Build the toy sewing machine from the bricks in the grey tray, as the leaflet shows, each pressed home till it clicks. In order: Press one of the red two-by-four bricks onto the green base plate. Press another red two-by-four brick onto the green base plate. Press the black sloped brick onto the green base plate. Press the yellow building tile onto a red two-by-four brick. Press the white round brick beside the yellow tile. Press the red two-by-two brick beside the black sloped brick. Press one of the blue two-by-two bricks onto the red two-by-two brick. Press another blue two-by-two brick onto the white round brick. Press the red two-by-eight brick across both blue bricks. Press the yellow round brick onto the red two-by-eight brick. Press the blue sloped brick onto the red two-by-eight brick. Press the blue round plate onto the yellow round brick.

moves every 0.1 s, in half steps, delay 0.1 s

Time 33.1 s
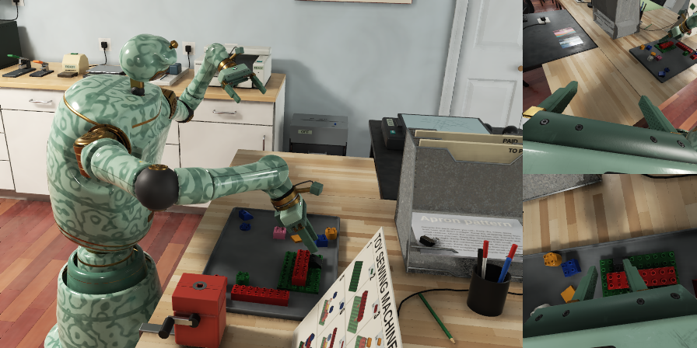C523 R537668530551586496493500400046e451612489 L496618693560556444427510432110e426646743

R483502581499460502500
R481504583500460500500
R482516579502462501500
R483528571502466501500
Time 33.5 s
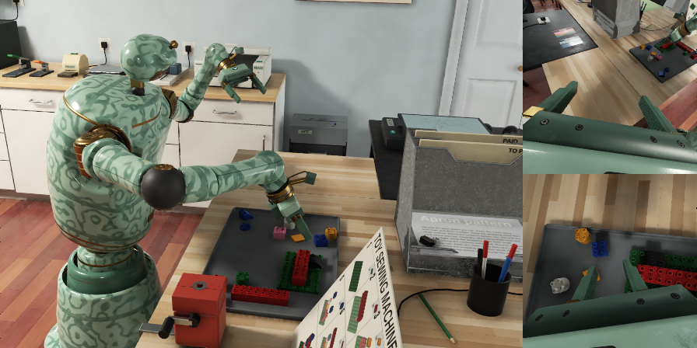C523 R533669547549586511522500402046e453612491 L496618693560556444427510432110e426646743

R487530554502474501500
R492522535500482500500
R496512517
hold
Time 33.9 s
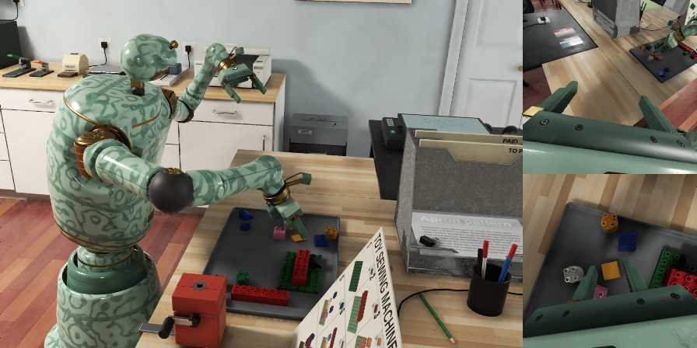C523 R531675557546587519538500408046e457616494 L496618693560556444427510432110e426646743

hold
R498498499
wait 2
R500504500
R500508500499500502500
R500512500
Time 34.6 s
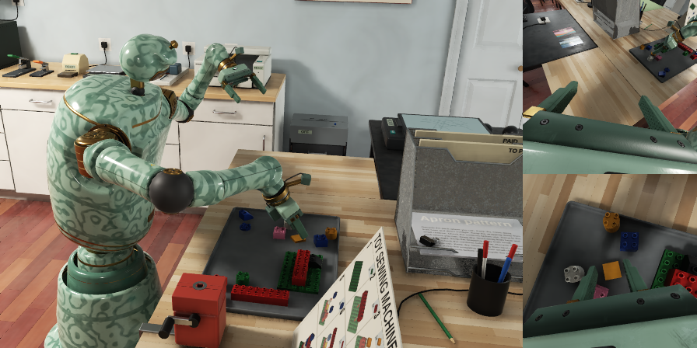C523 R531675557546587519538500408046e457616494 L496618693560556444427510432110e426646743

R500514500e503498505
R498512499
R498508499
R498508499
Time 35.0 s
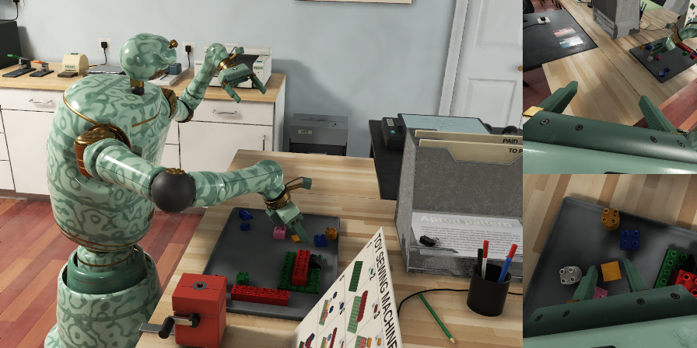C523 R531678557546587519538500408046e457616495 L496618693560556444427510432110e425646743

hold
hold
R499498502500498500460
R499498502500498500460
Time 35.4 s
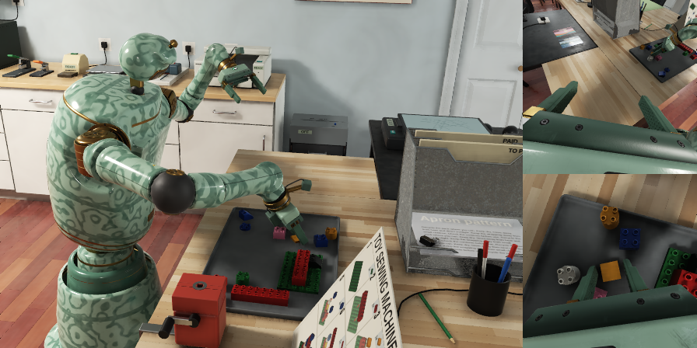C523 R531679557546587519538500408046e457617495 L496618693560556444427510432110e425646743

R500498500500500500460
R500498500500500500490
R500500500500500500490
R497500500500500500490
hold
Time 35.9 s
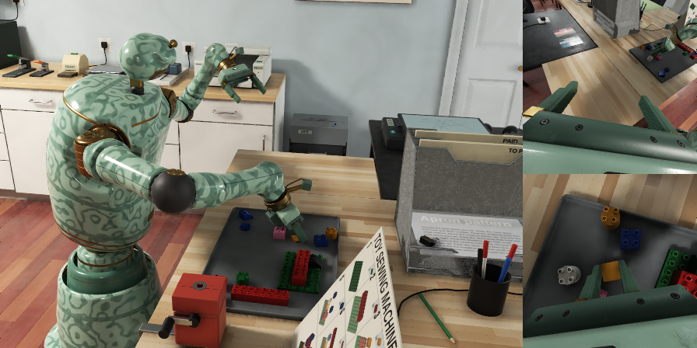C523 R531679557545587519539500408031e458617495 L496618693560556444427510432110e425646743

hold
hold
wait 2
R501488493500496500500
R498474483500490500500
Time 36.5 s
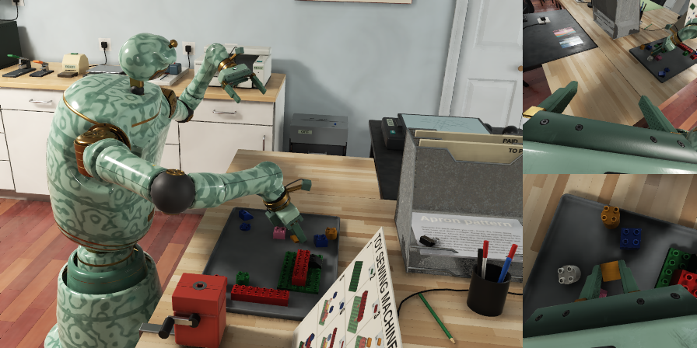C523 R531679557545587519539500408031e457617495 L496618693560556444427510432110e425646743

R497456469500480500500
R496448458500470500500
R496456451500466500500
R496474448500464500500
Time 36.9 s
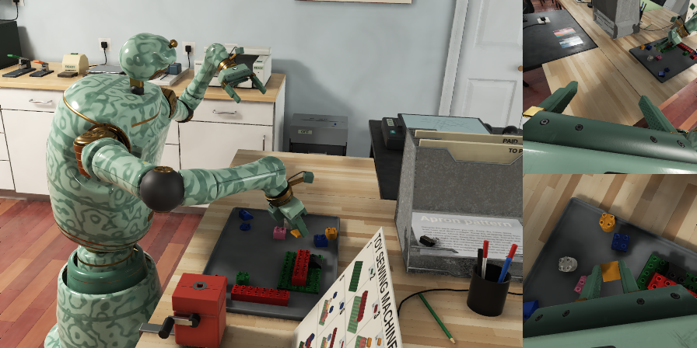C523 R531670550541587526554500416031e453614491 L496618693560556444427510432110e425646743

R497488446500464500500
R497496446500464500500
R496500445498464499500
R495500447498464499500
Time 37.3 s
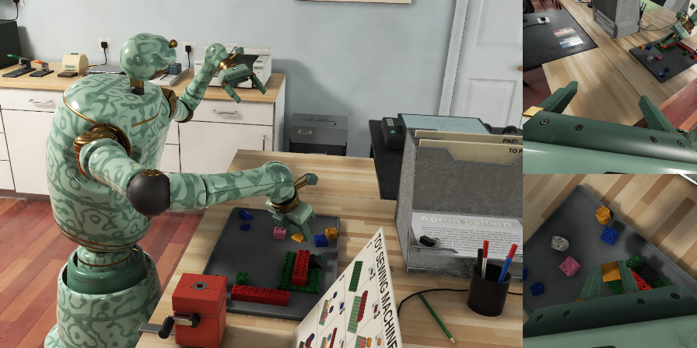C523 R530668538533587536574500432031e448614487 L496618693560556444427510432110e425646743

R495500447500464500500
R495500447500464500500
R493500445498464499500
R493500445498462499500
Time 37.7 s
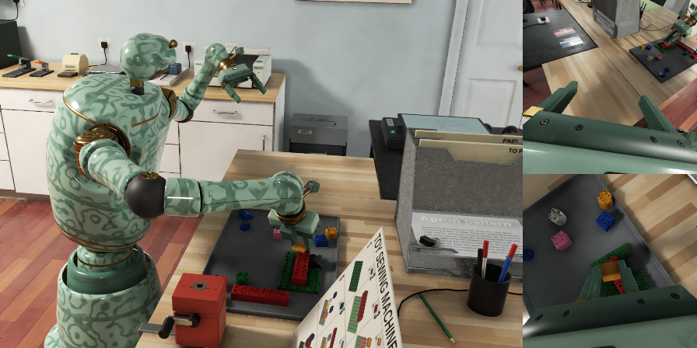C523 R530668527523587544589500454031e447615486 L496618693560556444427510432110e425646743

R495500447500464500500
R495498452500468500500
R496498463498476499500
R498498477498484499500
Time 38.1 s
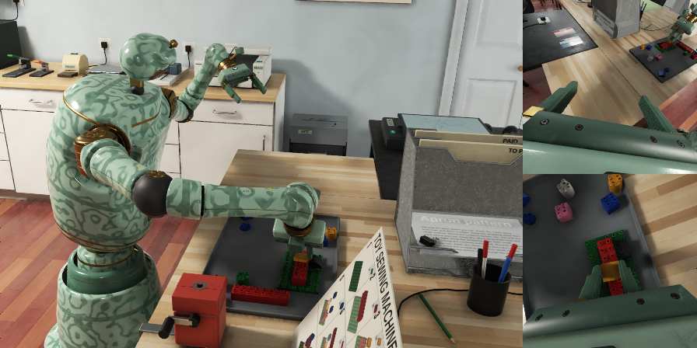C523 R529668516511587549597500476031e450615488 L496618693560556444427510432110e425646743

R498500490
R498500496500496500500
hold
hold
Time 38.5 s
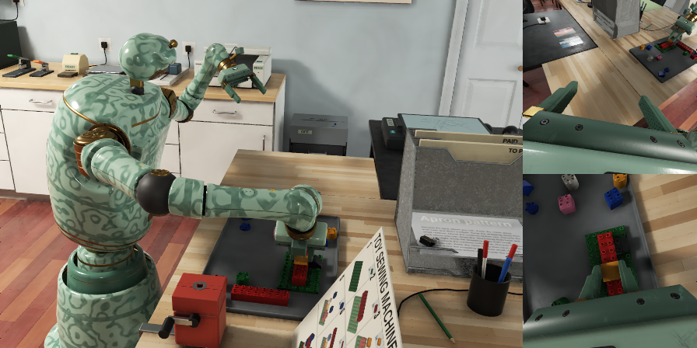C523 R528668514509587549598500482031e451615490 L496618693560556444427510432110e425646743

hold
R499498502
R499500502
R500504500499500502500
R500508500
R499510502
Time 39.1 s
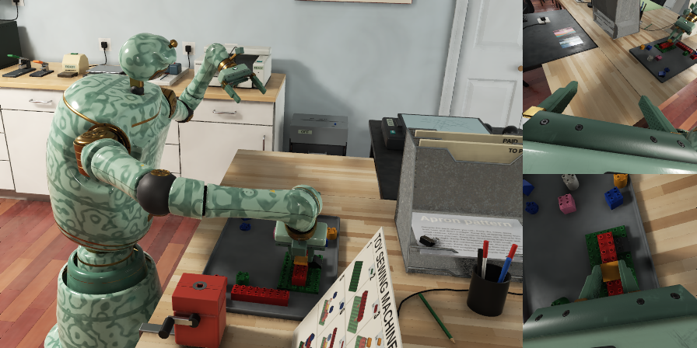C523 R528668514508587549598500482031e452615490 L496618693560556444427510432110e425646743

R499510502
R498508499
R498506499
hold
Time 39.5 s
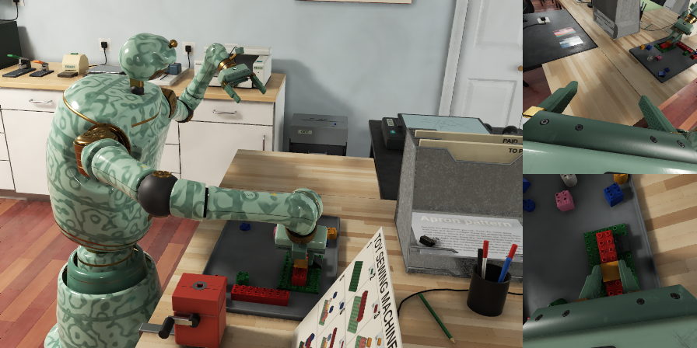C523 R528671514508587549598501482031e452616490 L496618693560556444427510432110e425646743

R499502502
R499502502
R499506502
R500510500
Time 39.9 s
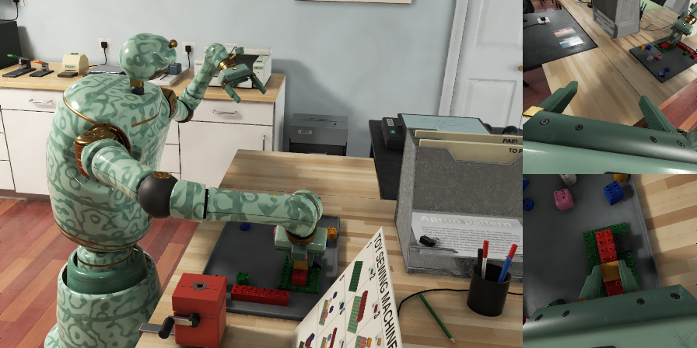C523 R528672514508587549598501482031e452616490 L496618693560556444427510432110e425646743

R498514499
R498520499497500500500
R498522499
hold
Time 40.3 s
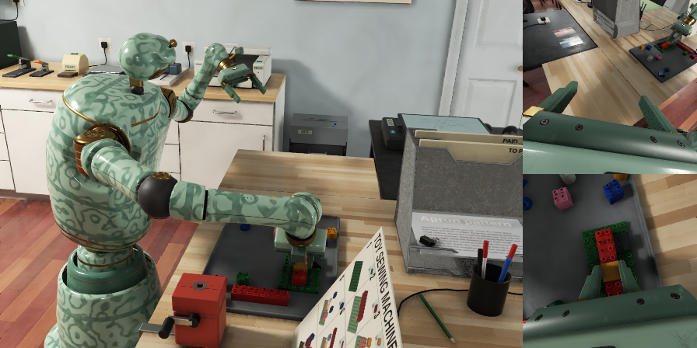C523 R528673514509587549598500482031e452617490 L496618693560556444427510432110e425646743

hold
hold
R498508499
R498500499500500500500
R498498499
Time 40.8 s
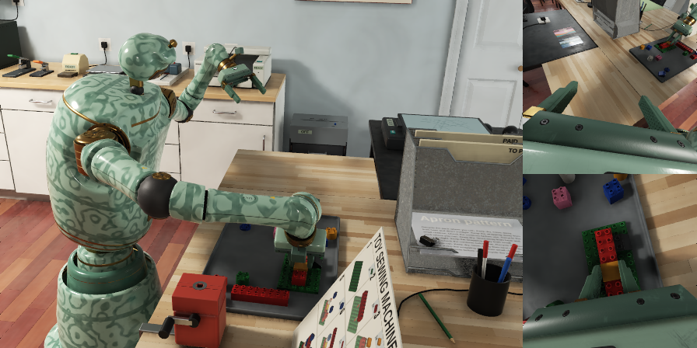C523 R528673514509587548598500482031e452617490 L496618693560556444427510432110e425646743

R500498500500500500511
R499498502
hold
hold
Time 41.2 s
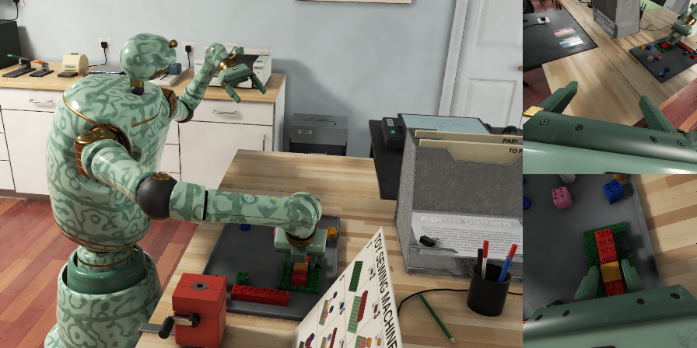C523 R528673514509587548598500482042e452617490 L496618693560556444427510432110e425646743

R498496499500500500504
R500490500
R499482504
R498476522500502500500
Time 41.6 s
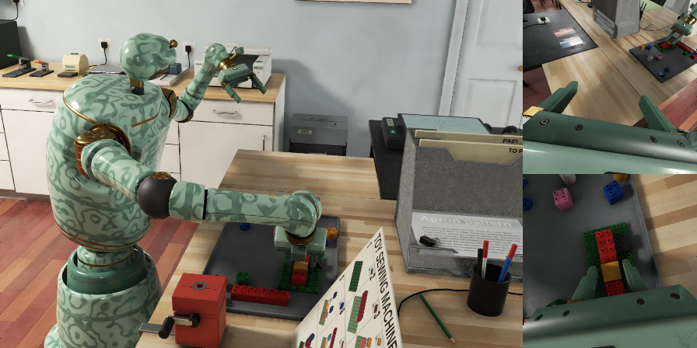C523 R528671514509587548598500482046e452616490 L496618693560556444427510432110e425646743

R496474543500504500500
R497482567500508500500
R496492587500510500500e498492499
R496498597500510500500
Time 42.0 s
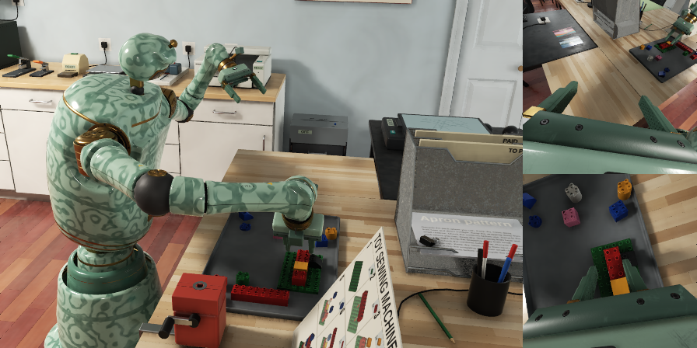C523 R528667525511587548598500478046e450615489 L496618693560556444427510432110e425646743

R495498601503510500500
R495498601503510500500
R495498601503510500500
R496500597500510500500
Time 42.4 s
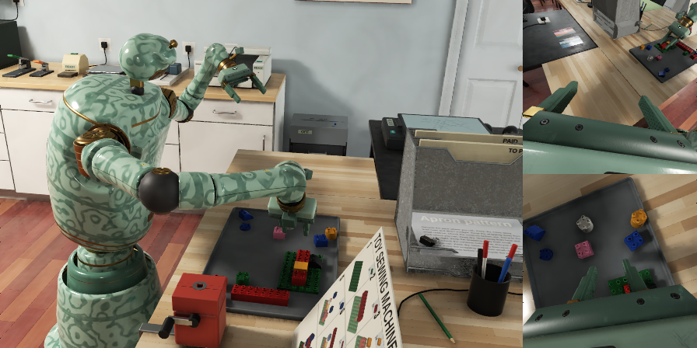C523 R527667549515587547595500470046e454614492 L496618693560556444427510432110e426646743

R496502597500510500500
R496506597503510500500
R495514589503510500500
R495516566500508500500e525500526
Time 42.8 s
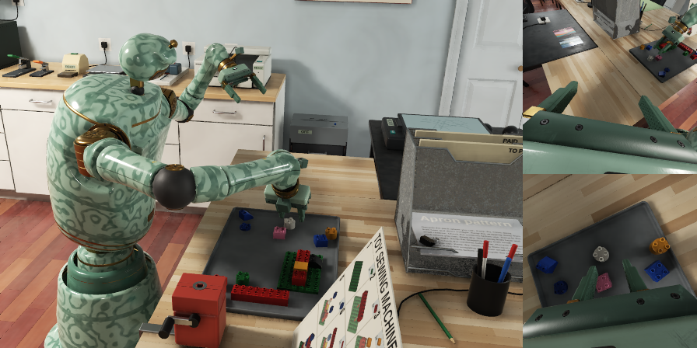C523 R526669567518587546593500464046e458614496 L496618693560556444427510432110e426646743

R497516542500506500500e518498520
R499508520
R498502506
hold
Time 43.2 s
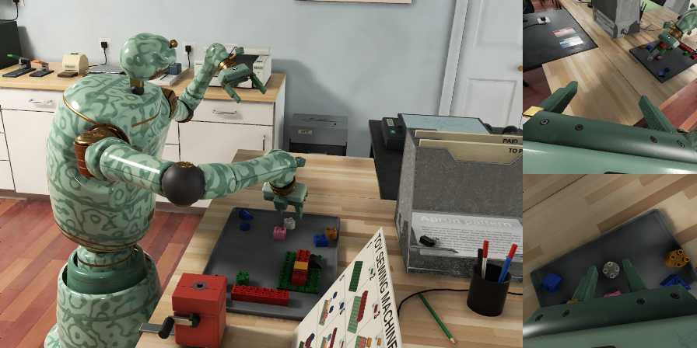C523 R525671575519587546592500461046e462615500 L496618693560556444427510432110e425646743

hold
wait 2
R500506500
R500514500
R500520500
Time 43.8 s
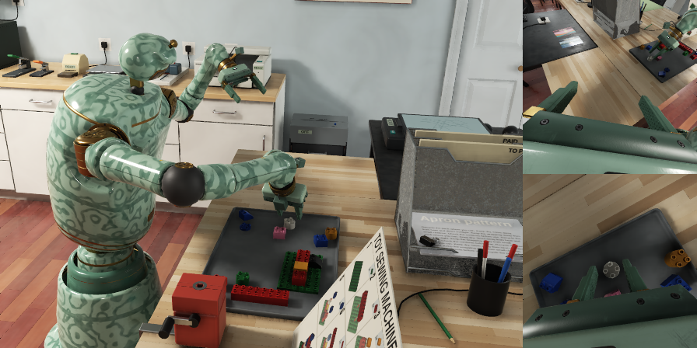C523 R525673575519587546592500461046e462615501 L496618693560556444427510432110e425646743

R498522499
R498520499
R500514500
R500508500
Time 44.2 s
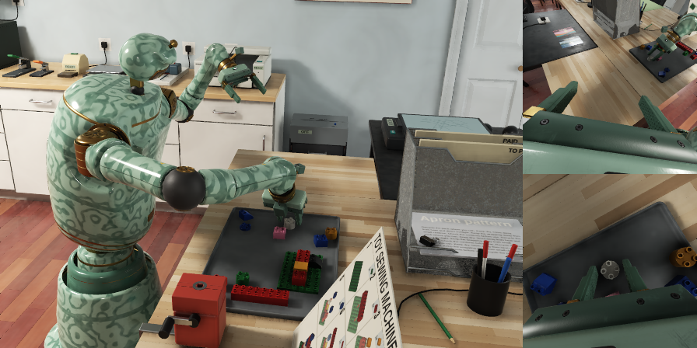C523 R525677575519587546592500461046e462617501 L496618693560556444427510432110e425646743

hold
hold
R497500500499500502460
R497500500499500502460
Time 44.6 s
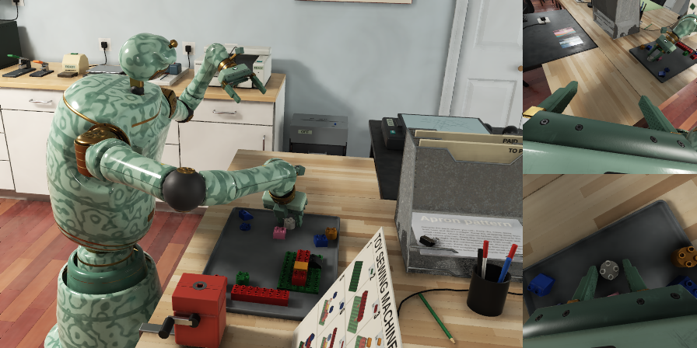C523 R525677575519587546592500461046e463618501 L496618693560556444427510432110e425646743

R500500500500500500460
R500498500
hold
hold
R498488499
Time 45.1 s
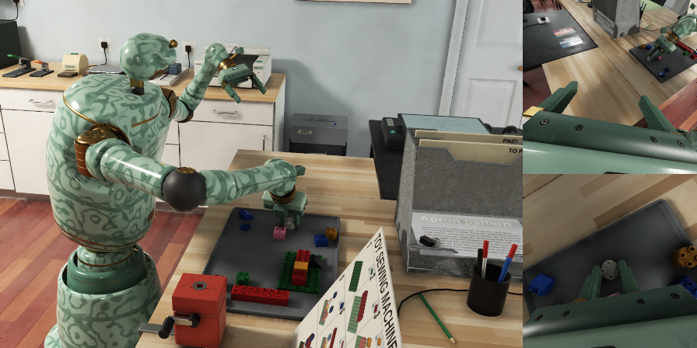C523 R525678575519587546592501461031e463618501 L496618693560556444427510432110e425646743

R498474496
R499454479500504500500
R500442456500510500500
R500448430500516500500
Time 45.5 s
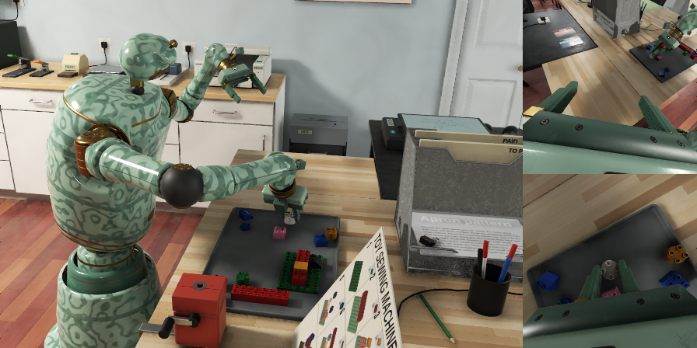C523 R525671572520587545591501459031e462615500 L496618693560556444427510432110e425646743

R501462413500520500500
R500480402500522500500
R500494399500522500500
R500500399500522500500
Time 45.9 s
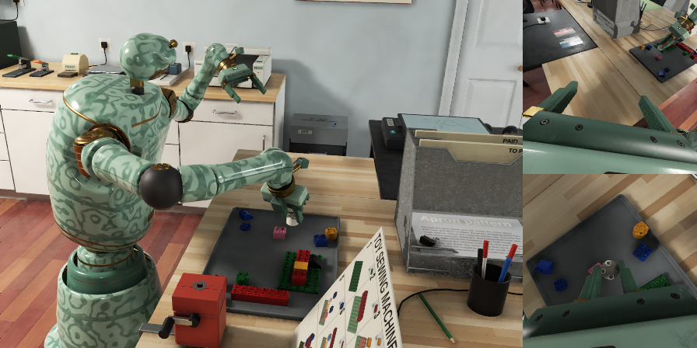C523 R526664553526587542584501446031e453612491 L496618693560556443427510432110e425646743

R501500400499522502500
R503500399497524500500
R501500400498522499500
R500498399500522500500e462494480
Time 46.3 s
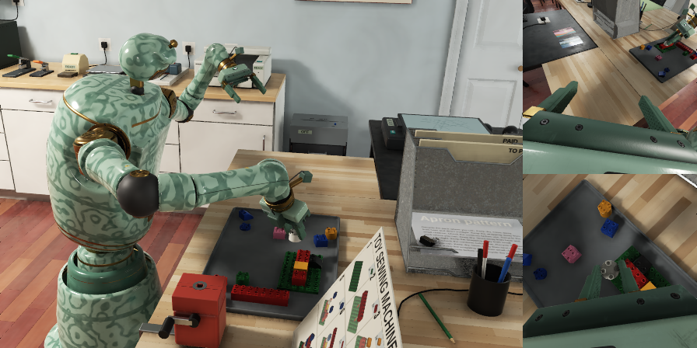C523 R527664529534587536573500431031e441613483 L496618693560556444427510432110e425646743

R500500402500522500500e467496483
R500500405498522499500
R501504410497520500500
R499508432499516502500
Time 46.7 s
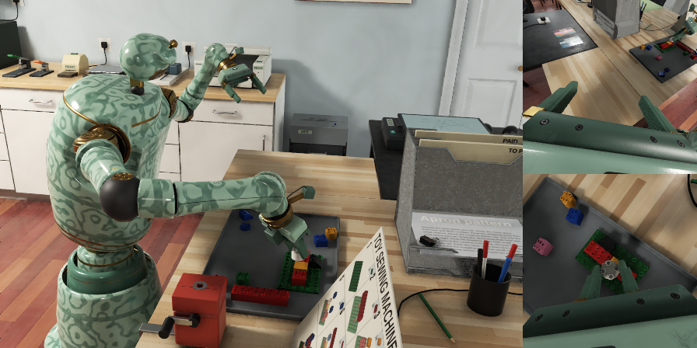C523 R527665511539587531563500422031e436613480 L496618693560556444427510432110e425646743

R499510458500510500500
R499506479
R501500493498502499500
hold
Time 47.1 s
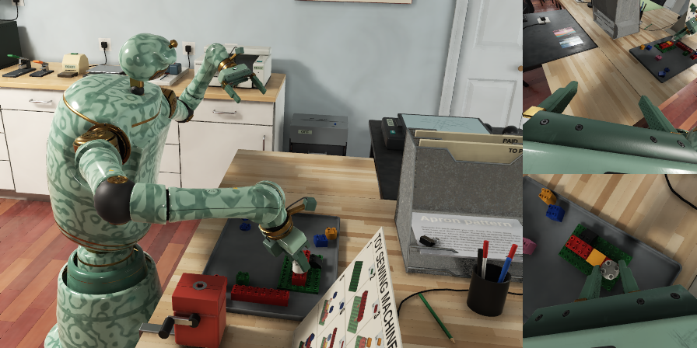C523 R527666503540587528558500418031e433614479 L496618693560556444427510432110e425646743

hold
R501504506
R500508510502498501500
R501510511
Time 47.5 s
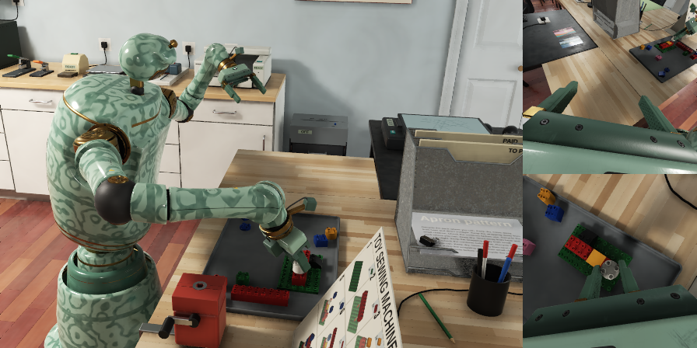C523 R527667504540587528557500418031e433614479 L496618693560556444427510432110e425646743

R501510508
R499510504
R499508502
R500506500
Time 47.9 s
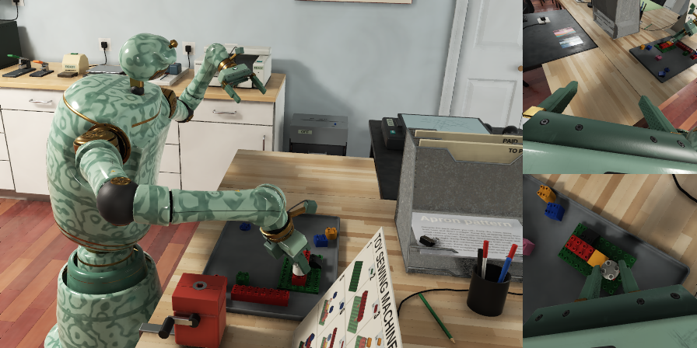C523 R527669505540587529558500419031e434615479 L496618693560556444427510432110e425646743

hold
R500502500
R499502502
R499508502
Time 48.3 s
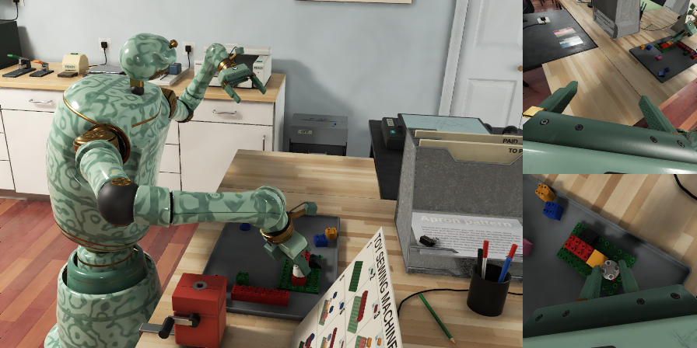C523 R528670505540587529558500418031e435615479 L496618693560556444427510432110e425646743

R497514500
R498518499499500502500
R498524499
hold
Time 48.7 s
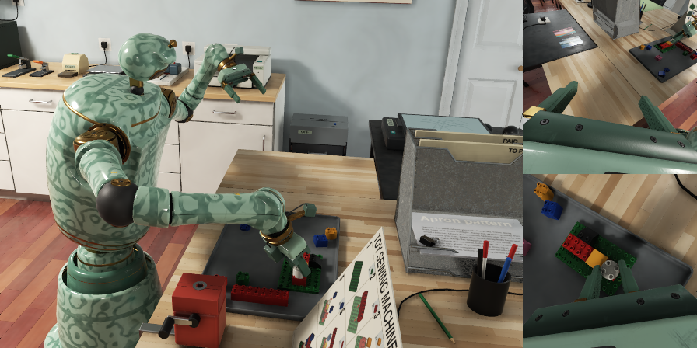C523 R528671505540587528558500418031e434616479 L495618693560556444427510432110e425646743

hold
hold
R498510499
R500500500500500500500
R500498500
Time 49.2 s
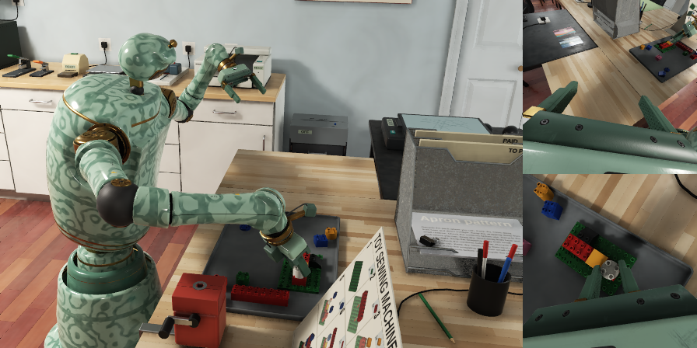C523 R528671505540587529558500418031e434616479 L496618693560556444427510432110e425646743

R500498500500500500511
hold
hold
hold
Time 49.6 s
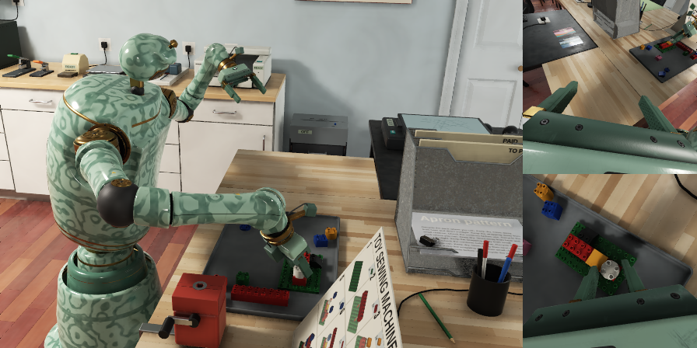C523 R528671505540587529558500418042e434616479 L496618693560556444427511432110e426646743

R497498500
R497488500
R496476499500502500500
R486462499500508500500
R473452498500516500500
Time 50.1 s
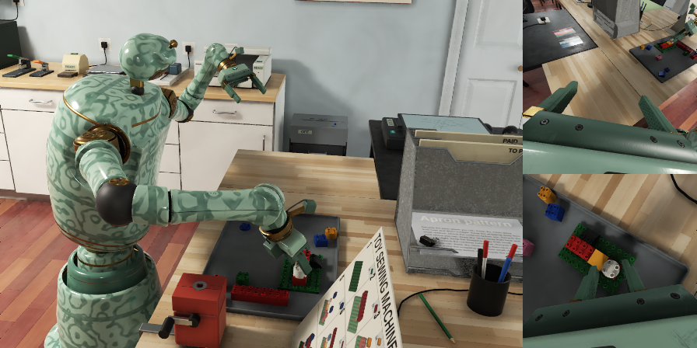C523 R527668505541587528557500418042e434615479 L496618693560556444427510432110e425646743

R456460497500526500500
R443478494499532502500
R438492493499534502500
R437500492502536501500
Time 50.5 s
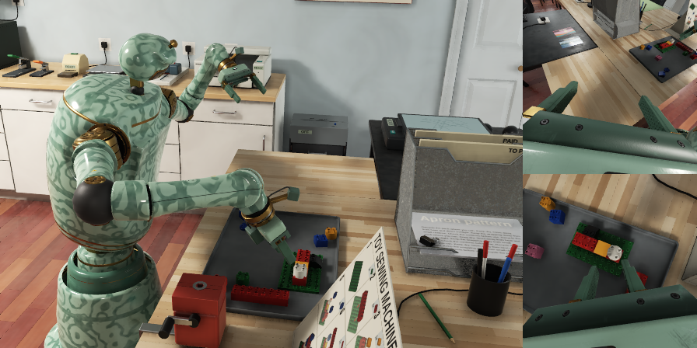C523 R517661504545587519540499408042e424613476 L496618693560556444427510432110e425646743

R435506494502538501500
R434512495500538503500
R434518495500538503500
R434524492500538503500
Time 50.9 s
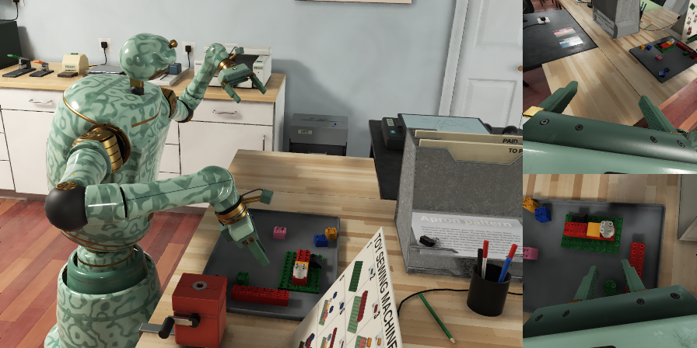C523 R504663503548587506513500401042e412615473 L496618693560556444427510432110e425646743

R434524492500536503500
R434526492502536501500
R435524494502536501500
R441522496500534503500
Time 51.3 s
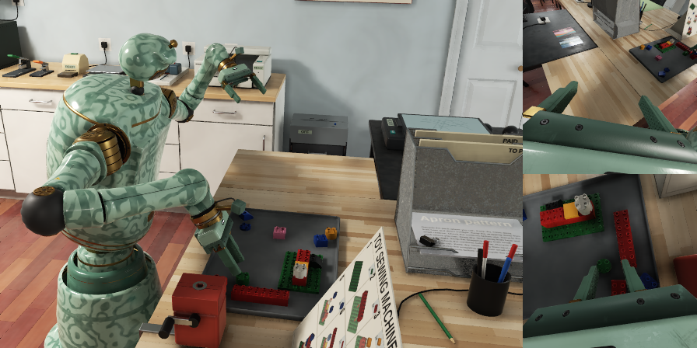C523 R490668501548588494486500401042e400618472 L496618693560556444427510432110e425646743

R454518496500526503500
R471512497502516501500
R486504499
R494500501500502500500
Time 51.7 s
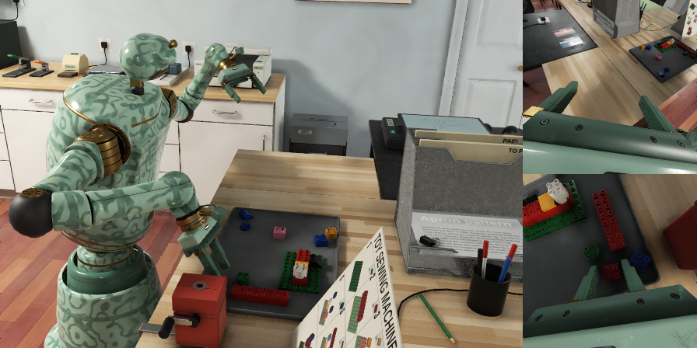C523 R481671500545588486470501405042e393619473 L496618693560556444427510432110e425646743

hold
R500500500
hold
hold
R500500500
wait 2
R500500500
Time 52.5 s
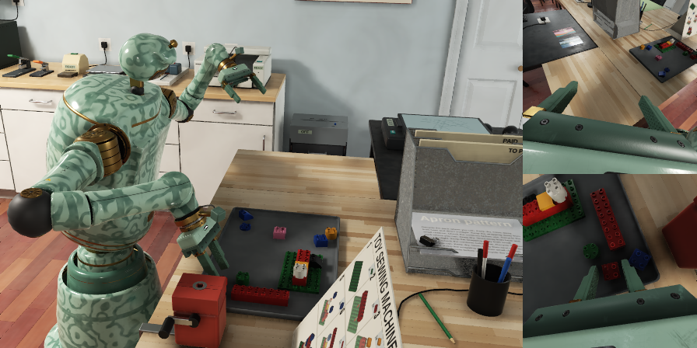C523 R482672500545588486469500405042e394619473 L496618693560556444427510432110e425646743

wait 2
R499506502499500502500
R497514503
R496520505
R495520503
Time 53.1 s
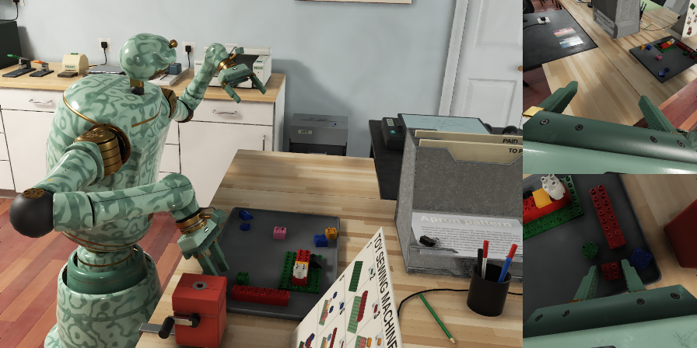C523 R481674501544588485469500405042e394619473 L496618693560556444427510432110e425646743

R496518502
R500514500
R500510500
hold
